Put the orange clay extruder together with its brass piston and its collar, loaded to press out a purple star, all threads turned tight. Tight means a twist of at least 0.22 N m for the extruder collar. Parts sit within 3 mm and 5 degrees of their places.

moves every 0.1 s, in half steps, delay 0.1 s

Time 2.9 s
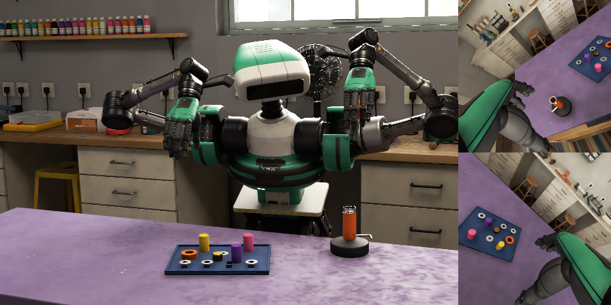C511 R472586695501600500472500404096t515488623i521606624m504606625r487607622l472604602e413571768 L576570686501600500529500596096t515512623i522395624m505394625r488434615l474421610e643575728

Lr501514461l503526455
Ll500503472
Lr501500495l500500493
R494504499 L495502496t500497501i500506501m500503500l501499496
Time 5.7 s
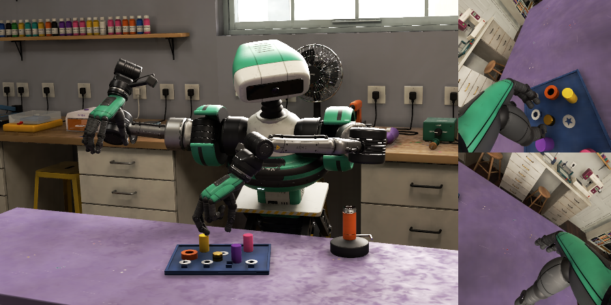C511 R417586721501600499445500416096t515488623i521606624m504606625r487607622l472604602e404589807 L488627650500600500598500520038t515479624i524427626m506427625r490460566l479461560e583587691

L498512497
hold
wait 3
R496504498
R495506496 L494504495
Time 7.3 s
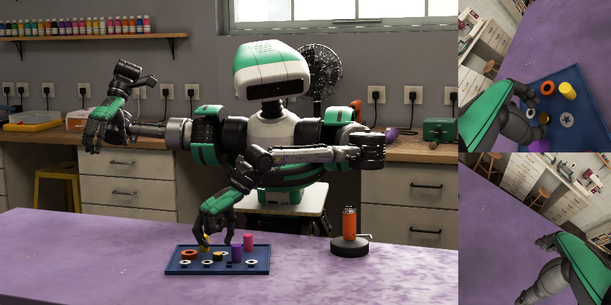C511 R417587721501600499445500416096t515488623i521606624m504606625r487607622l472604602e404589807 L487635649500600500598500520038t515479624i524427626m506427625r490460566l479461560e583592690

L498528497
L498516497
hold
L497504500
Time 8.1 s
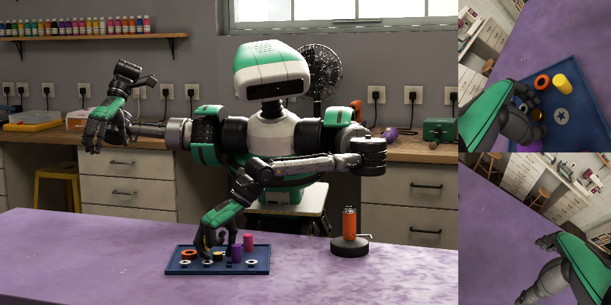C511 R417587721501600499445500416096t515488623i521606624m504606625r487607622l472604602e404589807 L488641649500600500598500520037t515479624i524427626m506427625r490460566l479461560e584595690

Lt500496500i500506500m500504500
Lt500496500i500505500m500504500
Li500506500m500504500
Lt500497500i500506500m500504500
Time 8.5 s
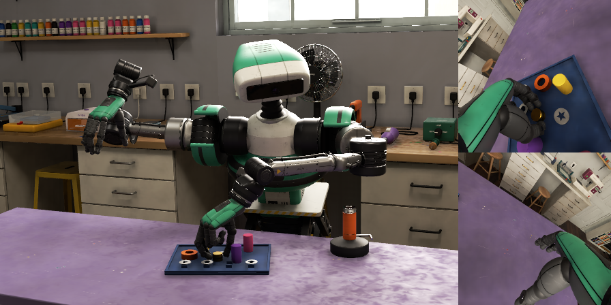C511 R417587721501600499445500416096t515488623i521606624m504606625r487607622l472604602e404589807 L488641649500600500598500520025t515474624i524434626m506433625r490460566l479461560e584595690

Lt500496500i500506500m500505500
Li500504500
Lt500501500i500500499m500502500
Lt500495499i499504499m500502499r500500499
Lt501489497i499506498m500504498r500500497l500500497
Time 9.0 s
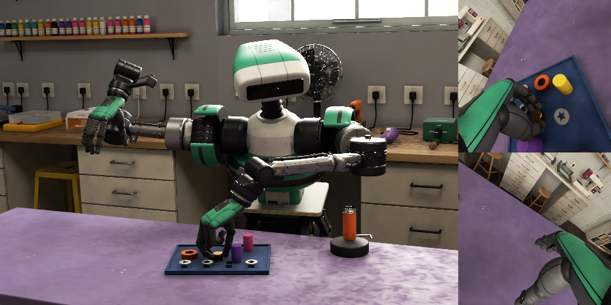C511 R417587721501600499445500416096t515488623i521606624m504606625r487607622l472604602e404589807 L488641649500600500598500520019t515472625i524439626m506437626r490460566l479461560e584595690

Lt501486496i499507498l501500497
L498496497m500504498r500500497
L498486497i499507498m500506498r500500497l501499497
L495468496
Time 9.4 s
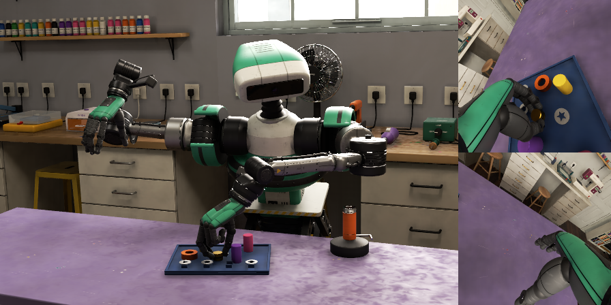C511 R417587721501600499445500416096t515488623i521606624m504606625r487607622l472604602e404589807 L488640649500600500598500520017t515470624i524440626m506437625r490460563l479461557e584594690

L496450498t501487497i498508498r500500497e520470503
L499426498500496500500m499507497r500499497l500500498
L509408499500492500500t502486496i498508497l500500498
L531410503500488500500r500499497l500500498
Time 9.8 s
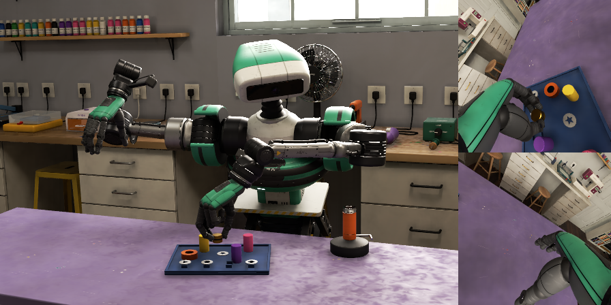C511 R416587721501600499445500416096t515488623i521606624m504606625r487607622l472604602e404589807 L488626649500600500598500522016t515470624i524441626m506438625r490460559l479460554e583589691

L557422504500486500500l500499498
L581444507502484499500e597470520
L596466511502482499500r500499499e612482527
L602480514502482499500e617494535
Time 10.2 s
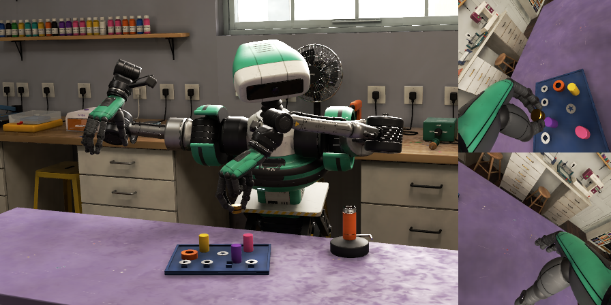C511 R417587721501600499445500416096t515488623i521606624m504606625r487607622l472604602e404589807 L502611651500600499594500533016t515470624i524441626m506438625r490459557l478459552e594581693

L604484512502484499500e612500541
L604484512502484499500r499499499l500499499
L604486512502482499500
L604486512502482499500
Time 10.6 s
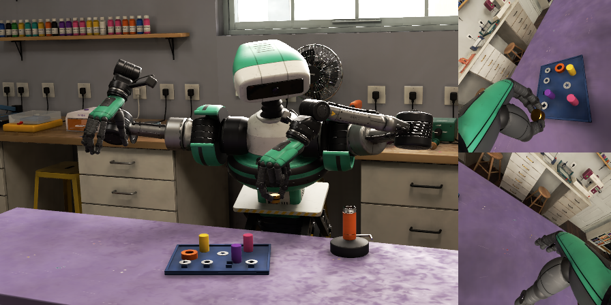C511 R417587721501600499445500416096t515488623i521606624m504606625r487607622l472604602e404589807 L526607654500600499589501545016t515470624i524441626m506438625r490458556l478458551e615580700

L606484511502484499500
L606484511502484499500
L604486512502482499500
L601494512503484498500
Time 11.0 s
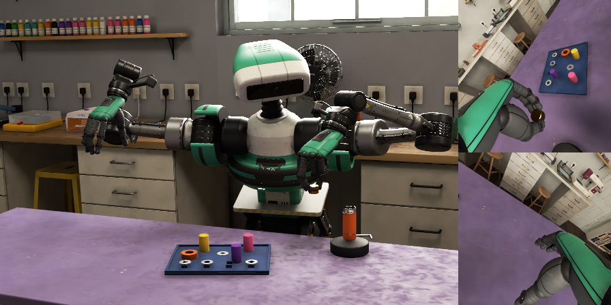C511 R417587721501600499445500416096t515488623i521606624m504606625r487607622l472604602e404589807 L549603657499600499582501557016t515470624i524441626m506438625r490458556l478458551e632583711

L594504512503486498500
L569522508502490499500
L539534504
L514532500
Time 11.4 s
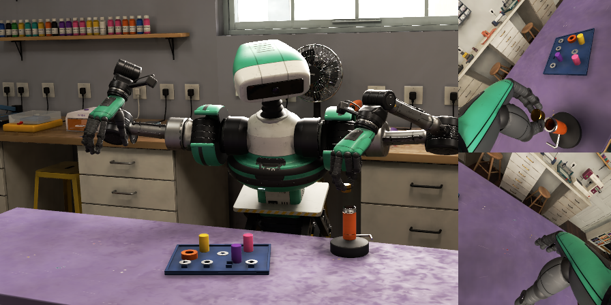C511 R417587721501600499445500416096t515488623i521606624m504606625r487607622l472604602e404589807 L567605660499600500577501564016t515470624i524441625m506438625r490458556l478458551e643588723

L500522497
L498512497
hold
hold
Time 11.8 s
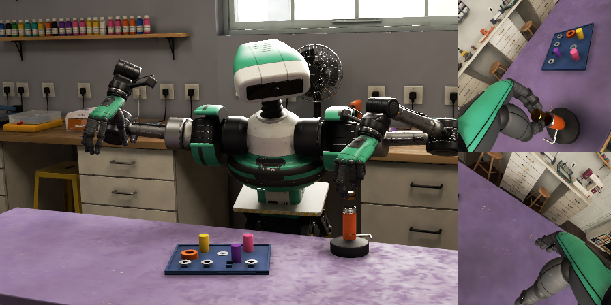C511 R416587721501600499445500416096t515488623i521606624m504606625r487607622l472604602e404589807 L568608660500600500577500564016t515470624i524441626m506438625r490458556l478458551e645590726

hold
L496510501
L496520501
L496526501
L497526500
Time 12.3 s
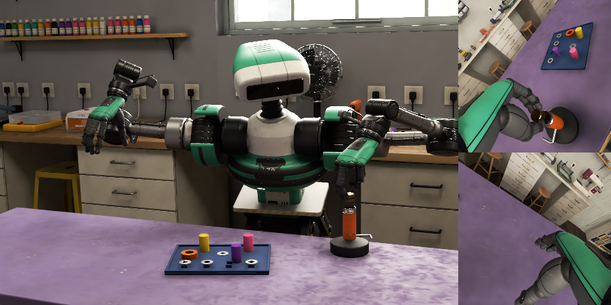C511 R417587721501600499445500416096t515488623i521606624m504606625r487607622l472604602e404589807 L568610660500600500577500564016t515470624i524441626m506438625r490458556l478458551e645590726

L497522500
L497516500
L496510498
hold
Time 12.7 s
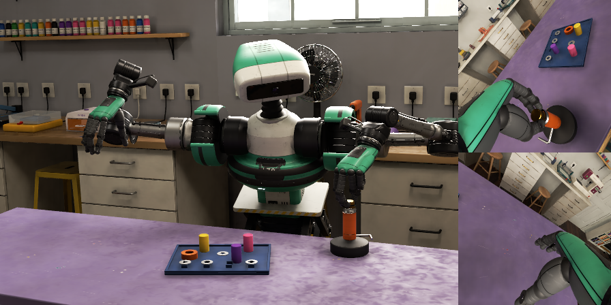C511 R417587721501600499445500416096t515488623i521606624m504606625r487607622l472604602e404589807 L568615660500600500577500564016t515470624i524441626m506438625r490458556l478458551e646591727

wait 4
L497500500
hold
L497502500
hold
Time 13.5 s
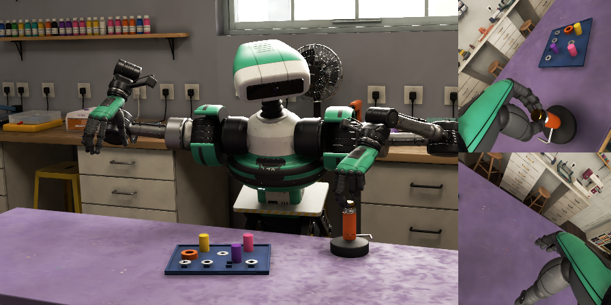C511 R417587721501600499445500416096t515488623i521606624m504606625r487607622l472604602e404589807 L568615660500600500577500564016t515470624i524441626m506438625r490458556l478458551e646591727

hold
Lt501489497i499506498m500505498
Lt500496499i500502499m500502499
Lt500501500i500499500m500499500
Lt500501500i500499500m500499500
Lt500502500i500498500m500498500
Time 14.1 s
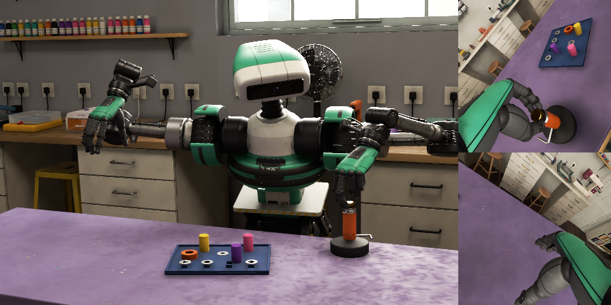C511 R417587721501600499445500416096t515488623i521606624m504606625r487607622l472604602e404589807 L568615660500600500577500564018t515471624i524440626m506437625r490458556l478458551e646591727

Lt500502500i500498500m500498500
Lt500505500i500493500m500494500r500501502l500501501
Lt500508500i500488500m500492500r501503503l501503503
Lt500506500i500490500r500502506l500501504
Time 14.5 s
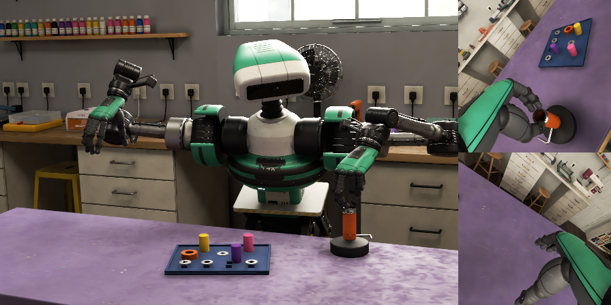C511 R417587721501600499445500416096t515488623i521606624m504606625r487607622l472604602e404589807 L568615660500600500577500564024t515474624i524437626m506434625r490458556l478458551e646591728

Ll501502504
Lr500500503l501501505
Lr500500502l501501504
Lr500500502l500500504
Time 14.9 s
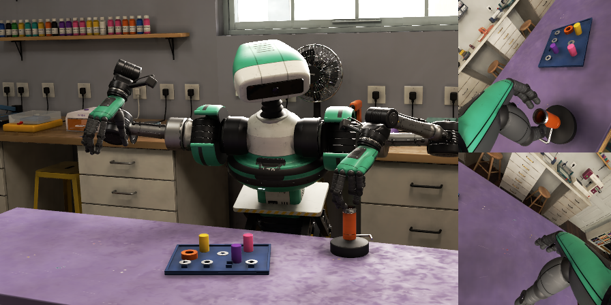C511 R417587721501600499445500416096t515488623i521606624m504606625r487607622l472604602e404589807 L568615660500600500577500564038t515480624i524427626m506427625r490460562l478461556e646591727

Lr500500502l500500502
Lr500500502
Lr500500502
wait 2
L497492500
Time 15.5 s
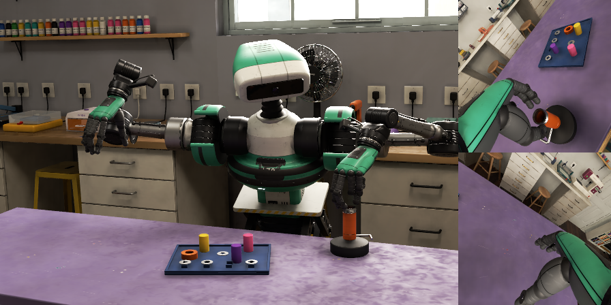C511 R417587721501600499445500416096t515488623i521606624m504606625r487607622l472604602e404589807 L568615660500600500577500564038t515480624i524427626m506427625r490460565l478461559e646591727

L494482499
L484468494
L467460491e490482485
L438470485e477476467
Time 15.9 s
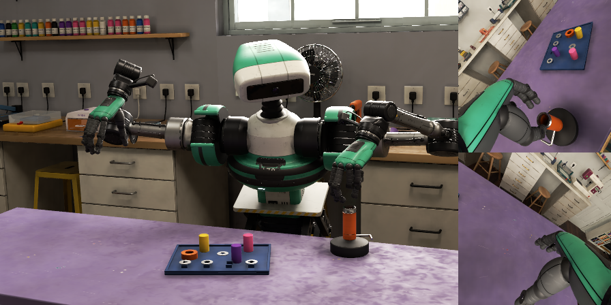C511 R417587721501600499445500416096t515488623i521606624m504606625r487607622l472604602e404589807 L566610660500600500577500564038t515480624i524427626m506427625r490460566l478461559e645590726

L410488480e465476454
L398508476e457482449
L396514473e452484453
L397518475e449490455
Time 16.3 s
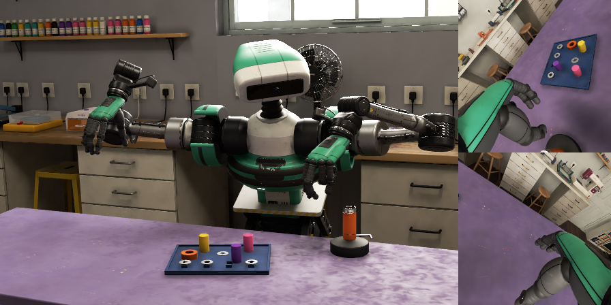C511 R416587721501600499445500416096t515488623i521606624m504606625r487607622l472604602e404589807 L548608656500600501577499564038t515480624i524427626m506427625r490460566l478461559e635584714

L396518478e446492457
L397518479e445490463
L398520476e439490465
L397520475
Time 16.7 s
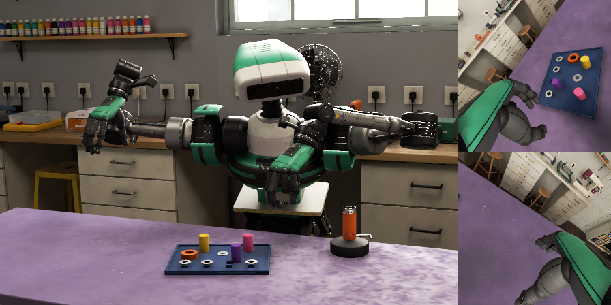C511 R417587721501600499445500416096t515488623i521606624m504606625r487607622l472604602e404589807 L526611651500600501577499564038t515480624i524427626m506427625r490460566l478461559e619581702

L397524475
L402534476
L413546480
L441556485e470516489
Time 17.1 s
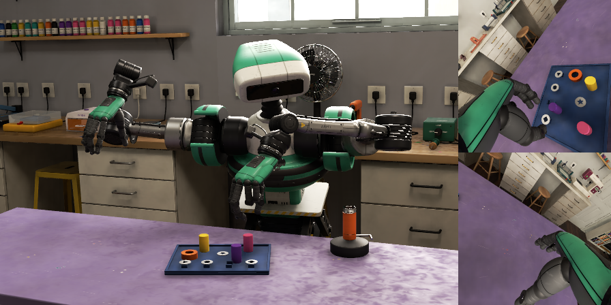C511 R416587721501600499445500416096t515488623i521606624m504606625r487607622l472604602e404589807 L505616647500600501577499564038t515480624i524427626m506427625r490460566l478461559e601580694

L469560490e497518495
L488548494e514514500
L495530496
L496516498
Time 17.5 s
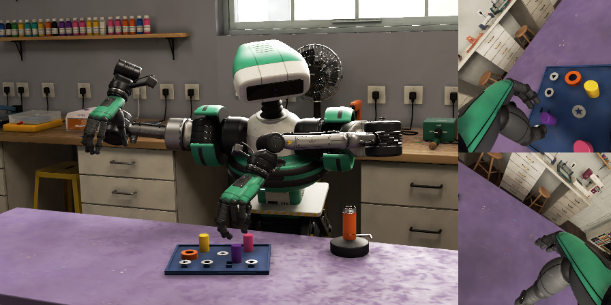C511 R417587721501600499445500416096t515488623i521606624m504606625r487607622l472604602e404589806 L499627645500600500577500564038t515480624i524427626m506427625r490460566l478461559e594584692

L497508500
hold
hold
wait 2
L498504497
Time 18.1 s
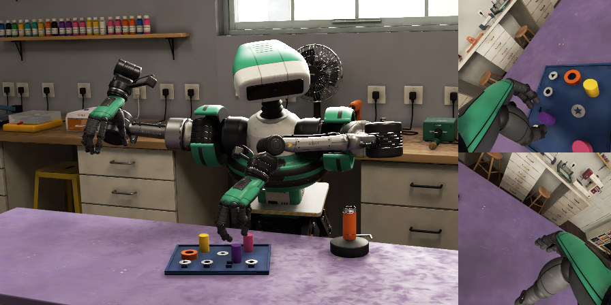C511 R417587721501600499445500416096t515488623i521606624m504606625r487607622l472604602e404589806 L499628645500600500577500564038t515480624i524427626m506427625r490460566l478461559e594584692

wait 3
L498512497
L495520496
L495528496
L498532497499500498500
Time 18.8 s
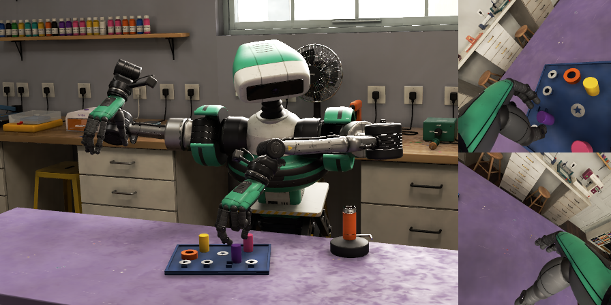C511 R417587721501600499445500416096t515488623i521606624m504606625r487607622l472604602e404589806 L499630645500600500577500564038t515480624i524427626m506427625r490460566l478461559e594585692

L499528498
L496520498
L496512498
hold
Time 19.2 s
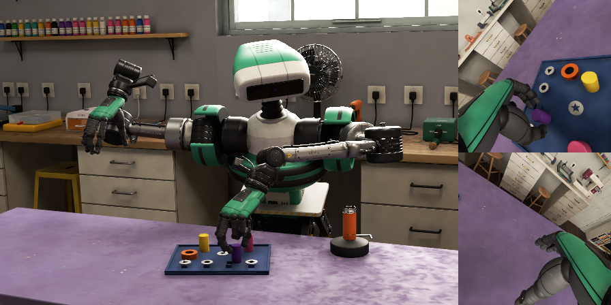C511 R417587721501600499445500416096t515488623i521606624m504606625r487607622l472604602e404589806 L499635645500600500577500564038t515480624i524427626m506427625r490460566l478461559e594587692

hold
Lt500497500i500504500m500502500
Lt500495500i500506500m500505500
Lt500495500i500506500
Lt500496500i500506500m500505500
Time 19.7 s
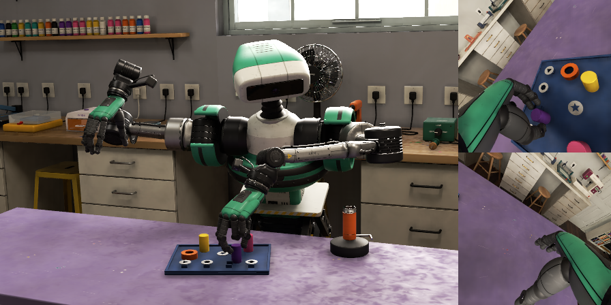C511 R417587721501600499445500416096t515488623i521606624m504606625r487607622l472604602e404589806 L499635645500600500577500564031t515477624i524431626m506430625r490460566l478461559e594587692

Lt500496500i500506500m500505500
Lt500496500i500506500m500505500
Lt500496500i500506500m500505500
Lt500496500i500506500m500505500
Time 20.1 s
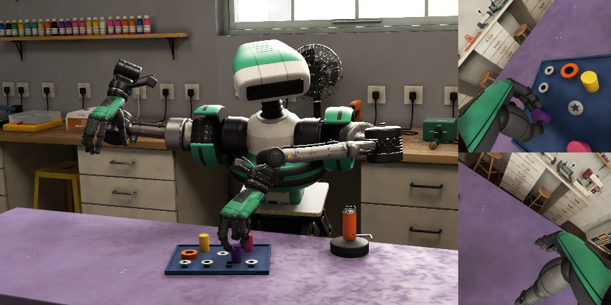C511 R417587721501600499445500416096t515488623i521606624m504606625r487607622l472604602e404589806 L499635645500600500577500564020t515472624i524438626m506436625r490460566l478461559e594587692

Lt500501500i499502500m500505500
Lt500495499i499503499m500501499
Lt501488497i499505498m500503498r500499498l501499498
Lt502482495i499507497m500504497r500500497
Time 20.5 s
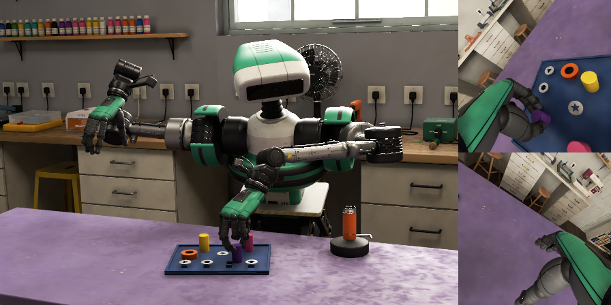C511 R417587721501600499445500416096t515488623i521606624m504606625r487607622l472604602e404589806 L499635645500600500577500564018t515473625i524440626m506438625r490460566l478461559e594587692

Lt502485495l501500497
L498496497t501485495i498508497m500507497r500500497l501500497
L498486497t501486496r500500497
L498466497l500500498
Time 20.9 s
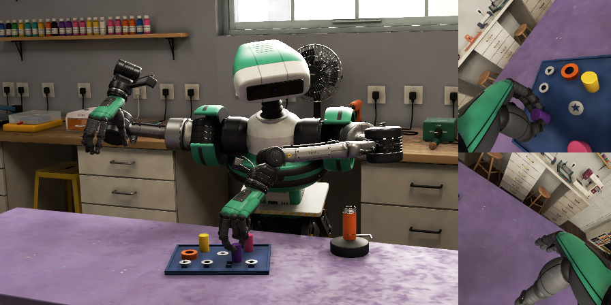C511 R417587721501600499445500416096t515488623i521606624m504606625r487607622l472604602e404589806 L499634645500600500577500564016t515470624i524440625m506438625r490460562l479461556e594587692

L496448498r500500497l500500498
L502424499502498499500e513464508
L510408500502496499500r500499497l500499498e521456512
L532410507500494500500e544462518
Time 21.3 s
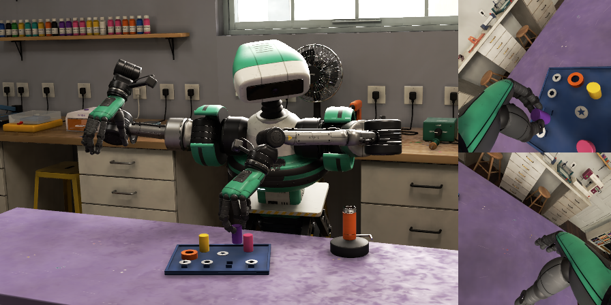C511 R417587721501600499445500416096t515488623i521606624m504606625r487607622l472604602e404589806 L500620645500600500576500565016t515470624i524440625m506438625r490460559l479460554e594583692

L559424510500492500500
L584448515500492500500r500499499l500499498
L597472520502490499500
L603482521502490499500
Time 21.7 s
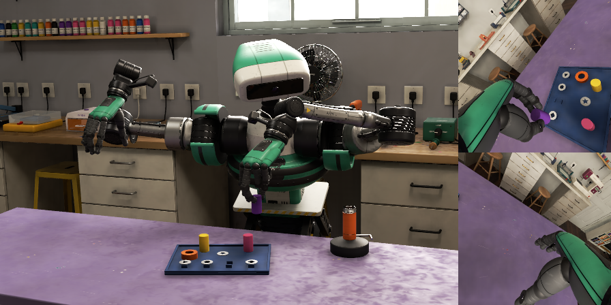C511 R417587721501600499445500416096t515488623i521606624m504606625r487607622l472604602e404589807 L514605648500600499572501569016t515470624i524440625m506438625r490459557l478459552e603576696

Re500496493 L603484521502492499500r499499499e604508551
L604486522502492499500
L604488522502490499500
L604488520502490499500
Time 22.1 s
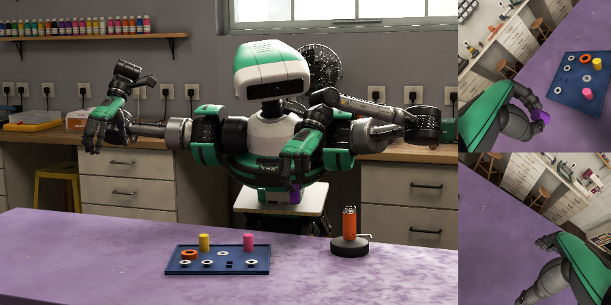C511 R416587721501600499445500416096t515488623i521606624m504606625r487607622l472604602e404589807 L537601653500600499567501574016t515470624i524440625m506438625r490458556l478459551e622578705

L603490521502492499500
L601494522502492499500
L594502519502492499500
L571520514503494498500
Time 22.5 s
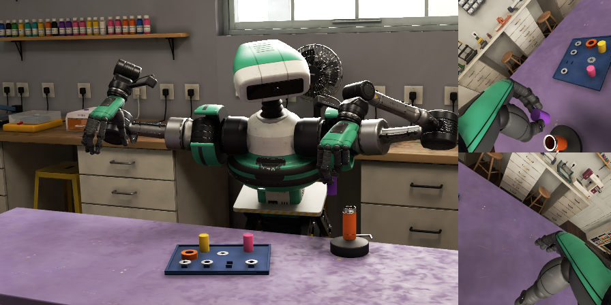C511 R417587721501600499445500416096t515488623i521606624m504606625r487607622l472604602e404589807 L560599658499600499562501579016t515470624i524440625m506438625r490458556l478459551e637583717

L542536507
L516534501
L502524499
L497512500
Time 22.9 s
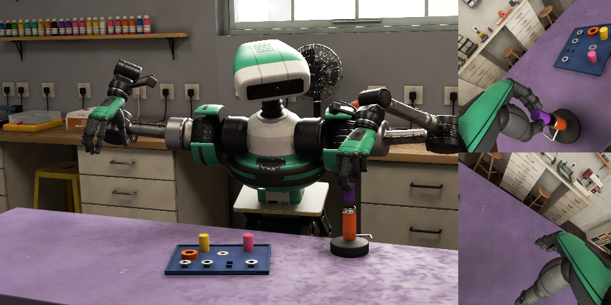C511 R417587721501600499445500416096t515488623i521606624m504606625r487607622l472604602e404589807 L569604660500600500561500580016t515470624i524440625m506438625r490458556l478459551e644588725

hold
hold
L496512498
L495522496
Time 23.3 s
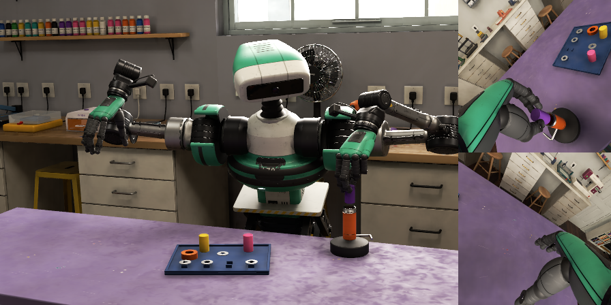C511 R417587721501600499445500416096t515488623i521606624m504606625r487607622l472604602e404589807 L569605660500600501561500580016t515470624i524440625m506438625r490458556l478459551e644588725

L495528496
L496528498
L497528500
L497526500
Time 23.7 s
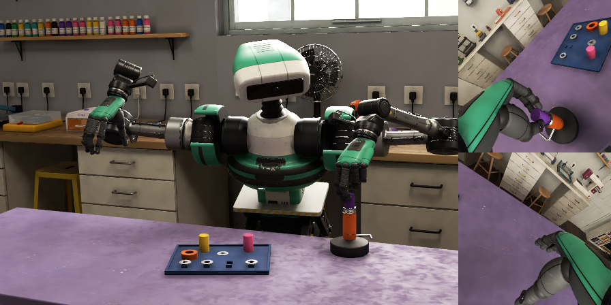C511 R417587721501600499445500416096t515488623i521606624m504606625r487607622l472604602e404589807 L568611660500600501561499580016t515470624i524440625m506438625r490458556l478459551e645589726

L499520498
L498514497
L496510498
hold
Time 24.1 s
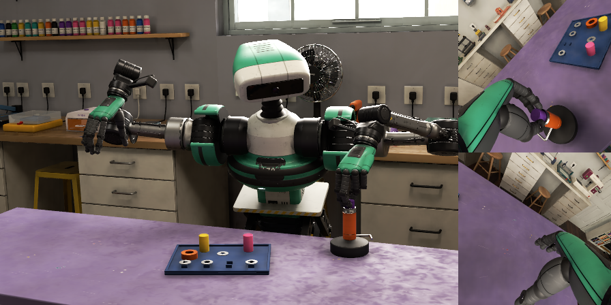C511 R417587721501600499445500416096t515488623i521606624m504606625r487607622l472604602e404589807 L568614659500600501561499580016t515470624i524440625m506438625r490458556l478459551e645590727

hold
hold
Lt501493498i499504499m500504499
Lt500501500i500501500m500501500
Li500499500m500499500
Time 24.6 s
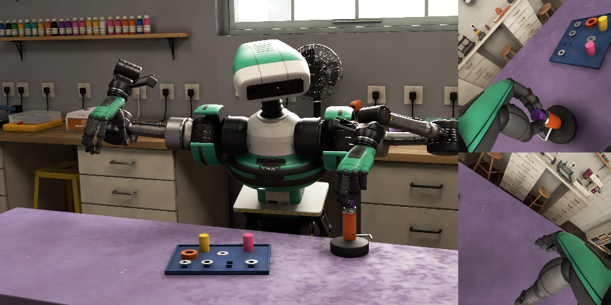C511 R417587721501600499445500416096t515488623i521606624m504606625r487607622l472604602e404589807 L568615660500600501560499580017t515471624i524440626m506438625r490458556l478459551e645590727

Lt500501500i500498500m500498500
Lt500501500i500497500m500497500
Lt500502500i500497500m500497500
Lt500508500i500490500m500492500r500500503l500500502
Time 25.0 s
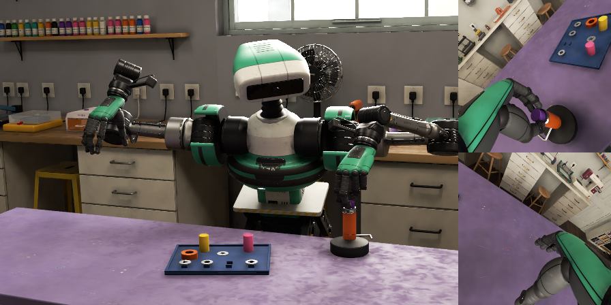C511 R417587721501600499445500416096t515488623i521606624m504606625r487607622l472604602e404589807 L568615659500600501560499580022t515473624i524437626m506435625r490458556l478459551e645590727

Lt500506500r500501504l500501503
Lr501503505l501502506
Lr500501506
Ll500500503
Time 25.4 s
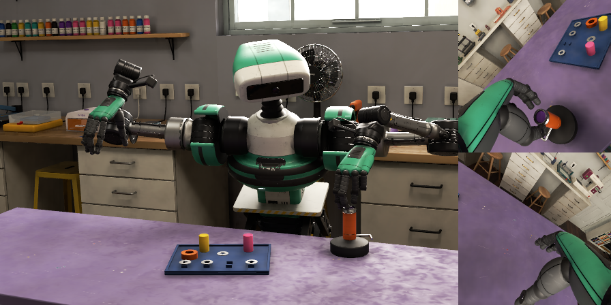C511 R417587721501600499445500416096t515488623i521606624m504606625r487607622l472604602e404589807 L568615659500600501560499580036t515479624i524428626m506428625r490460561l478460555e645590727

Lr500499503l500500502
L497496500r500500502l500500502
L497482500r500500502l501501502
L496472498
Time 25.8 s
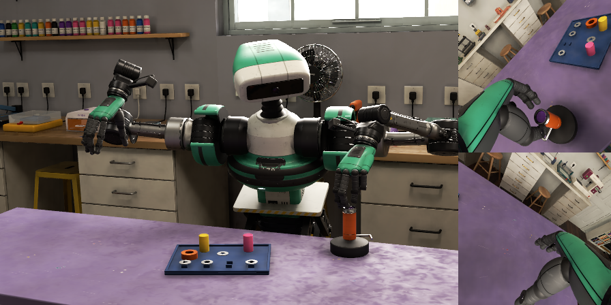C511 R417587721501600499445500416096t515488623i521606624m504606625r487607622l472604602e404589807 L568614660500600501560499580036t515479624i524428626m506428625r490460565l478461558e645590727

L496470498
L498478497
L498490497
hold
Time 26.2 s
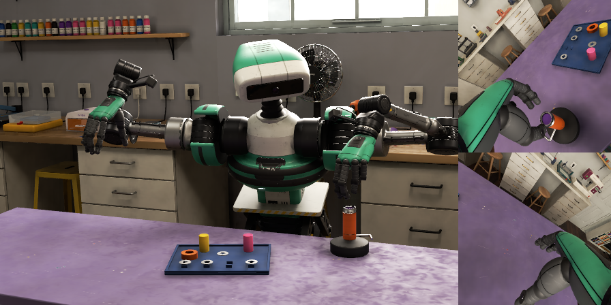C511 R417587721501600499445500416096t515488623i521606624m504606625r487607622l472604602e404589807 L568608660500600501561500580036t515479624i524428626m506428625r490460566l479461559e644589726

hold
Li499498500
Lt500507502i498490502m499509494
Lt500519502i496478501m499525477
Lt500528500i495472499m500526462
Lt501526497i494477496m502518459
